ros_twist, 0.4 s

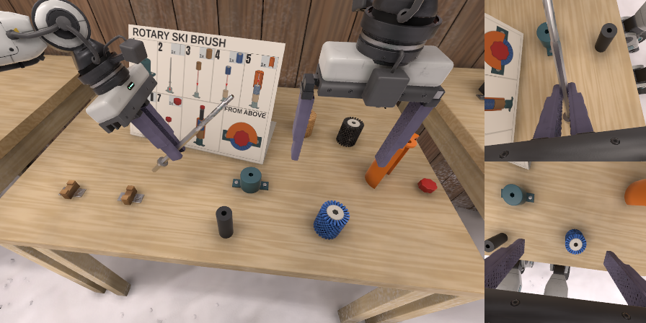R 424 -121 209, 0 0 -100, 0 -100 0, 128. L 469 183 136, -1 -44 -90, -100 1 1, 11. Camera 148 8 486, 66 7 -75, 11 -99 0

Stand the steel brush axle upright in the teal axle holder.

right_twist: {linear: {x: 0.000, y: 0.000, z: 0.000}, angular: {x: 0.00, y: 0.00, z: 0.00}}
right_gripper: {position: 0.128}
left_twist: {linear: {x: 0.039, y: -0.240, z: 0.063}, angular: {x: -1.08, y: 0.01, z: 0.01}}
left_gripper: {position: 0.000}
